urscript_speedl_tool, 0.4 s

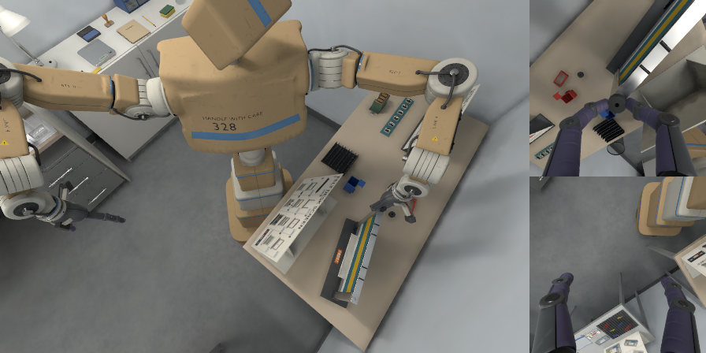R -541 702 174, 0 100 0, 99 0 16, 126, tips 0 -74 146, 0 74 147. L 359 833 252, 0 100 1, -96 0 -28, 20, tips 0 18 145, 0 -19 146. Base. Camera 1149, -5 91 41, 100 5 0

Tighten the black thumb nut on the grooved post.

speedl(in_tool([0.000, 0.000, 0.000, 0.00, 0.00, 0.00]), a=5) # right
rq_move(0) # right
set_thumb([0.000, 0.000, 0.000]) # right
set_index([0.000, 0.000, 0.000]) # right
speedl(in_tool([-0.001, 0.000, -0.001, 0.00, 0.01, 1.31]), a=5) # left
rq_move(245) # left
set_thumb([0.000, 0.000, 0.000]) # left
set_index([0.000, 0.000, 0.000]) # left
set_base([0.000, 0.000, 0.000])
